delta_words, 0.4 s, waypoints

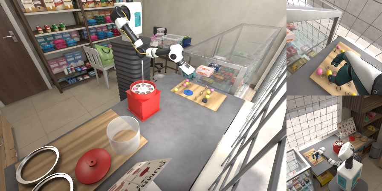R 332 508 877, 14 97 22, 84 1 -55, 33, tips 15 23 125, 24 71 126, 7 71 125, -10 40 66, -22 39 60. Base. Camera 584, -2 61 79, 100 3 0

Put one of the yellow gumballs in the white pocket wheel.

R right 2 down 51 tipright 1 open 1t500500500i500500500m500500501r500500499l500500500 B500500500
